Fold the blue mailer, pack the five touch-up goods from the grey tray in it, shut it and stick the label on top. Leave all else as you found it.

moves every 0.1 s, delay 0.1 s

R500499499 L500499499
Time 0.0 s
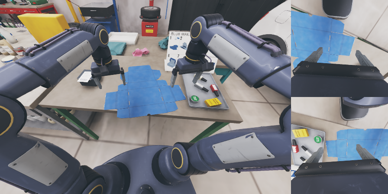C551 R548584339500600500403500477110e574535265 L459589342500600500403500477110e433535268

R500498499 L500498499
R500493499e500494500 L500494499e500494500
R499487499e500487500 L500487499e500487500
R499480499e500480500 L500480498e500480500
R500476498e500478500 L499476498e500478500
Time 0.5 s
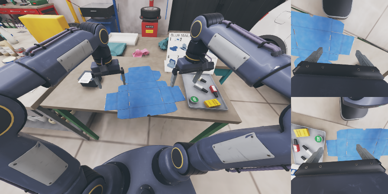C551 R548583339500600500403500477110e574536266 L459589342500600500403500477110e433536268

R500471499e500477501 L499471499e500477500
R500472499e500478501 L500472499e501478501
R500477499e500478501 L500477499e500478501
R500478498e500478500 L500478499e500478500
R500478499e500478500 L500478499e500478500
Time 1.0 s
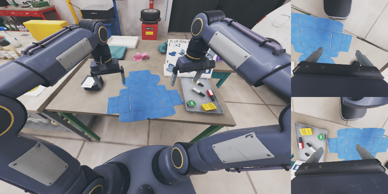C551 R548582339500600500403500477110e574536266 L459588342500600500403500477110e433537268

R500477499e500478500 L500477499e500478500
R500477499e500478501 L500478499e500478500
R499477499e500478500 L499477499e500478500
R499477499e500478500 L499477499e500478500
R500478498e500478500 L500478499e500478500
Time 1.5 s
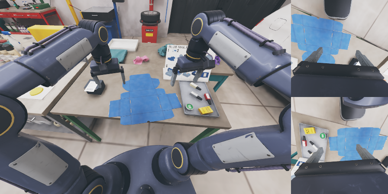C551 R548582339500600500403500477110e574536266 L459588342500600500403500477110e433536268

R500478498e500478500 L500478499e500478500
R500479499e500479500 L500479498e500479500
R499478499e500479501 L500478498e500478500
R499478499e500478500 L500479498e500478500
R500481498e500478500 L500481499e499478500
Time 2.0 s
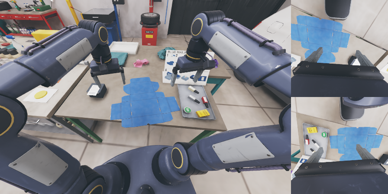C551 R548582339500600500403500477110e574536266 L459588342500600500403500477110e433536268

R500485499e500479499 L499485499e499479500
R500491499e500487500 L499491499e500487500
hold
hold
hold
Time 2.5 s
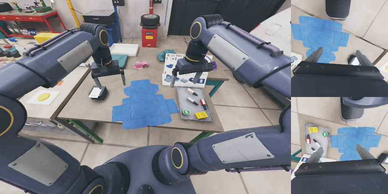C551 R548584339500600500403500477110e574534265 L459590342500600500403500477110e433535268

hold
B500499499
B503491495
B507476487
B511461480
B512454476
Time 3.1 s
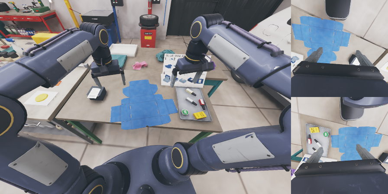C551 R549583339500600500403501477110e576535267 L459589342501600500403501477110e435535269

B512457477
B509469483
B504485492
hold
R495498496
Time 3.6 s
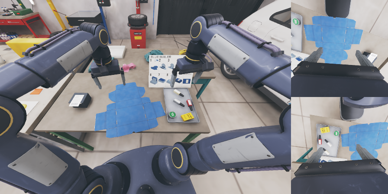C551 R547584338499600500403499477110e572535264 L458590341499600500403499477110e431535266

hold
hold
hold
hold
hold
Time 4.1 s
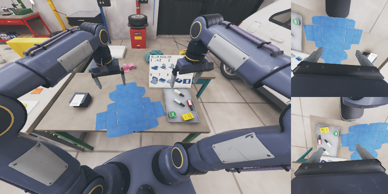C551 R548584339500600500403500477110e574535265 L459590342500600500403500477110e433535268

hold
hold
R493522506 L487521497
R487545514500500501500 L473542494500500499500
R483558518 L465553493
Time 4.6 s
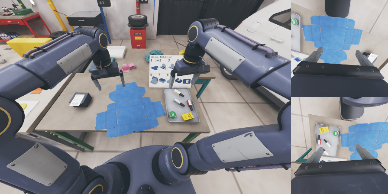C551 R547586340500600500403500477110e574535267 L457592342500600500403500477110e432535268

R483558517500500501500 L465552493501500498500
R483557516500500502500 L466551493
R484557517 L466552493501499499500
R484557518 L466552493
R483557518501500501500 L467552493501500499500
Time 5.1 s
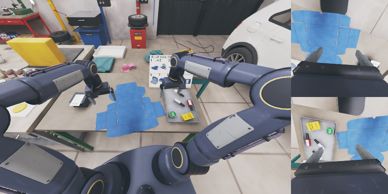C551 R538619350498600499403498477110e573536282 L438622338503600500403503476110e425536265

R483558518501499502500 L466553493
R483558518 L466553493501500499500
R483558518500500501500 L466552493500500499500
R484553516500500501500 L469547494500500499500
R490535510 L480531495
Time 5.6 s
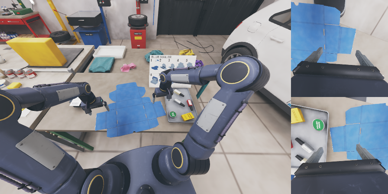C551 R530649359496600498403496476110e569544305 L421649335505600501403505477110e420541272

R497513504501500501500 L492512497
L500499498501500500500
hold
hold
R498516499 L498515500
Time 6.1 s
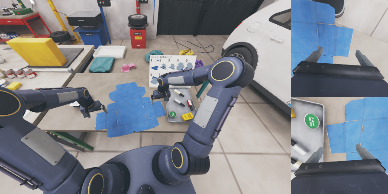C551 R528655361495600499403495476110e567548312 L418655334505600501403505477110e417543276

R496531498 L496531499
R497542497 L496543499
R499541499e495520524 L498541499
R501531498e498517519 L500530498
R501517499 L500517499
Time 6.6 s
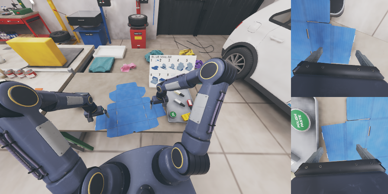C551 R527672361495600498403495476110e565554320 L417672334505600501403505477110e415550285

R501509499 L501510499
R501510499 L500510499
L500506499
R500503499 L500502500
hold
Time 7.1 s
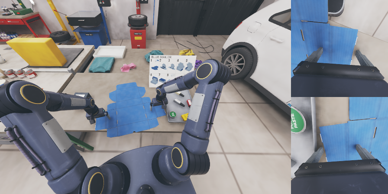C551 R527676361496600499403495476109e564558324 L417676334504600501403505477110e415553289

hold
R494501498 L506501501
R489500497 L511500503
R487500496 L512500503
R490499496
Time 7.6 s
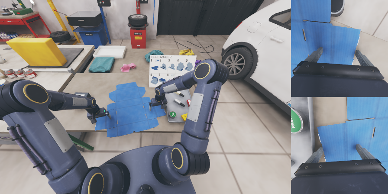C551 R525676361497600499403497477110e562557325 L418676335503600501403504476110e416553290

R491496497
R491493497
R492488497499500505500
R491484497499500508500
R489478496498500511500
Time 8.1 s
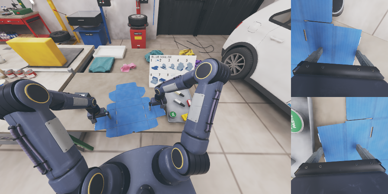C551 R525673360495600499403495477110e563556323 L418676335503600501403503476110e417553290

R485473496497499513500
R479469494496499516500
R472468493496499517500
R466472491497500516500
R462478490497500513500
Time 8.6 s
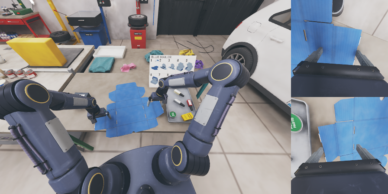C551 R518659359476597494406475478110e572553317 L418677335503600501403503476110e417553291

R463490490498499509500
R466499491
R473504492
R484505495
R504502499
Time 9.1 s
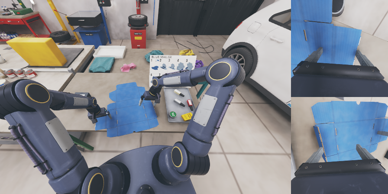C551 R503655355469595492408468478109e569552317 L419676335503600501403503476110e417553291

R523500504
R535504506500500500500
R536508507501500497500
R536516507503500489500e500501502
R536522508505500480500e486500507
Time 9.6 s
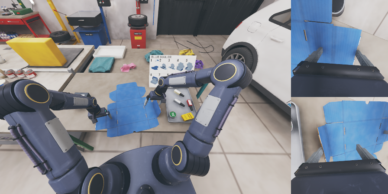C551 R516657358471595493407470478110e573553315 L419676335504600501403504476110e417553290

R529532506506500475500
R519539504506500475500
R509536502505500481500
R503529500503500488500
R501515499502500494500 L504500500
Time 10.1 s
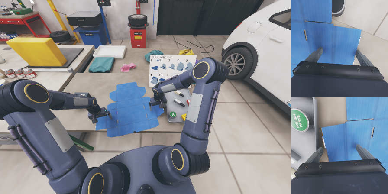C551 R527673361505600501403505476110e560555323 L420676335504600501403504476110e417553290

R501507499 L506499500
L507496501
L506493501500500498500
L507488501501500496500
L507484501502500494500
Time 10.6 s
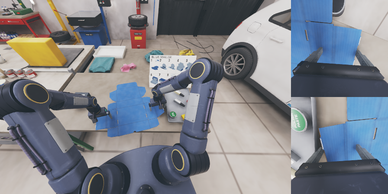C551 R527675361508600502403508476108e557556325 L420675336504600501403505476110e417552290

L510477502503500491500
L514471503503500488500
L521467504503500485500
L527467506504501484500
L534472507504501485500
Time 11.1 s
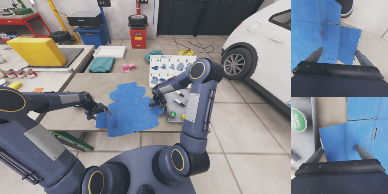C551 R527675361508600502403508476108e558556325 L423664337518598505405519476110e412549281

L539480508503501488500
L539490509
L535499508501501495500
L526504506
L517505503
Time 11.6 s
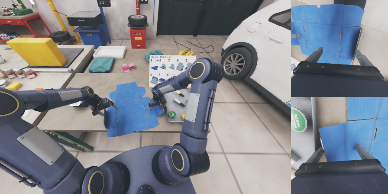C551 R526675361507600502403508476109e557556325 L440654341531595508408532478110e412546278

L498502499
R501505499 L480500495
R501499499500501498500 L468502492
R500489499500501501500 L468505491500500501500
R498470498499500506500 L470502491498500509500
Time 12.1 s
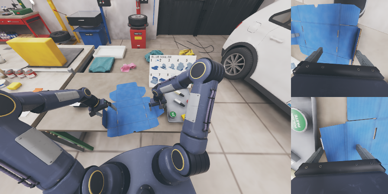C551 R527675361507600501403507477110e558556324 L434655339533594508409534478110e411547277

R496453497498500511500 L473497491496500517500
R489446498497500513500 L483488496497500516500
R482451501497500512460 L492484504498500510460
R480469516498500506460 L493489520498500507460
R484490532500500499460 L492498534498500506460
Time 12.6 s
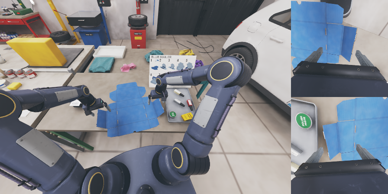C551 R522655361490599498403490477110e567549313 L424652337514599504404515477110e414544275

R485504541501500495500 L494504542499500506500
R483506540501500495460 L497505543499500505460
R480506536501500497465 L502506542500500503460
R478507532 L505508539
R485505519 L505505524
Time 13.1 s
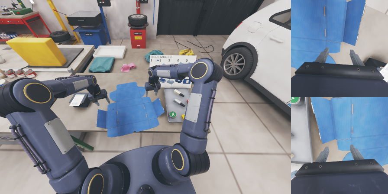C551 R512654380495600498403494477069e558557325 L422654359506600501403506477070e419552290

R493502507
hold
L500499498
hold
hold
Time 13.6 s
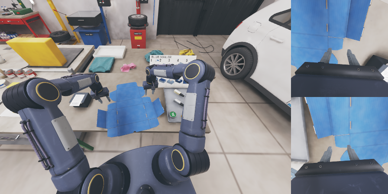C551 R509655384495600499403495477050e554560329 L423655364506600501403506477051e420556295

R501520501e501512509 L501520500
R502539502e500522516 L501540500
R501549502 L501550500
R500543500 L501544500500499501500
R498530498 L503531499
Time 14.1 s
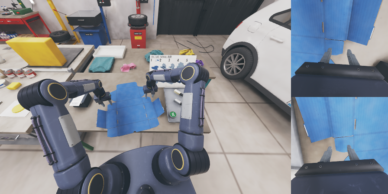C551 R510670385495600498403494477050e554567333 L424670364506600501403506477051e420561300

R497517497 L504518499
R492506497 L507506500
R488502496 L509501501
R487501496 L508501501
R489500496
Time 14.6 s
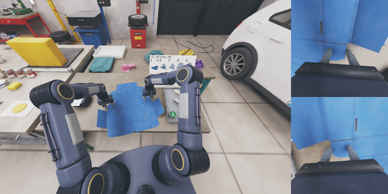C551 R507676385496600499403495477051e551571337 L426676365505600501403505476051e421566305

R491497497500499502500
R491494497500499503500
R492489497499500505500
R492485497498500508500
R490480496497500512500
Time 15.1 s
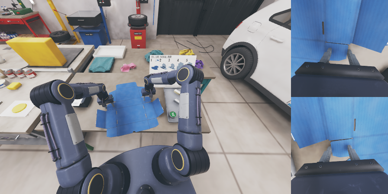C551 R506674384493600498403493477053e551570336 L425676365504600501403504476052e422566305

R486475495496499516500
R480471494495499520507
R473471492495499523500
R465474490495500524500
R459482488495500522500
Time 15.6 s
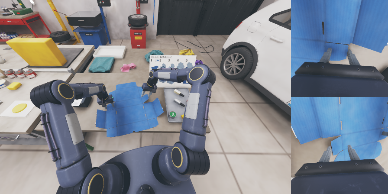C551 R500660383466594492409465478052e562569334 L425676365504600501403504476053e421566305

R455498487496499515500
R457515488
R464530490
R474532493
R486530495
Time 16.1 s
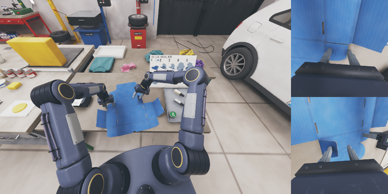C551 R481663378452587488416451479050e560574337 L426676365504600501403504476052e422566305

R495530497e497521511 L503501499
R499521498 L504501499
R500499499 L500499499
hold
hold
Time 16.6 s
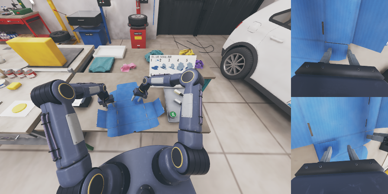C551 R478670377452587488416450479050e558579340 L426676365505600501403505476051e422566305

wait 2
R500502499 L503500498
R501504499 L505500498
R501505499 L507500498
R501507499 L508499500500500499500
L508497500
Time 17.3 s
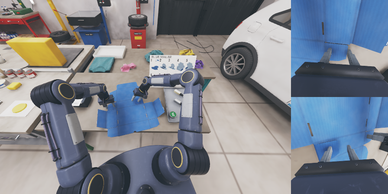C551 R479671377452587488416450479049e558579340 L427676365504600501403505476052e422565305

L507493500501500498500
L507489501501500495500
L508485501502500492500
R499506498499500501500 L510480502503500488500
L514475502504500485500
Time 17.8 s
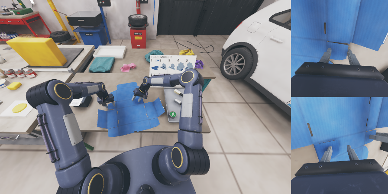C551 R479671378452587489416451479049e558579340 L428673365509600502403509476053e420564303

L520471504505500481500
L527470506505500478500
L536475508505501477500
L542484509505501479500
R499506498 L546500510504501486500
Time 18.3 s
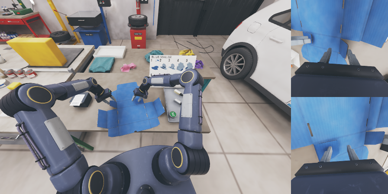C551 R479671378452587489415451479049e558579341 L434660367534594509409535477053e410562296

L544516510
L536530508
L525530507
L514526502
L506524500
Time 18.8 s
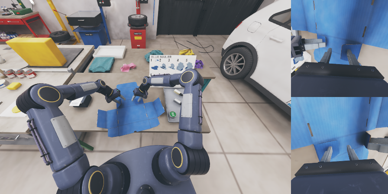C551 R479671378452587488416450479048e557579340 L454664371548587512416549479051e412568302

L502517499
R499505498 L500509499
R499500498 L500500500
R498492498 L501492500
R497479497500500498500 L502479500499499502500
